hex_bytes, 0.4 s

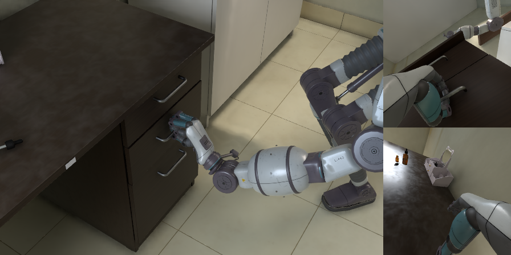R -169 581 1356, 0 100 0, -98 0 -21, 119, tips 21 -14 152, 30 130 154, 6 130 155. L -60 1025 1112, -82 17 55, 15 98 -9, 0, tips 23 -50 134, 30 -63 135, 9 -56 83. Camera 1108, 1 68 73, 100 -1 0

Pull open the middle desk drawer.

80080080080080080000080080080080080080080080080080688D4DC800800800FFF7F881F8197FB7EC80F80080E80F
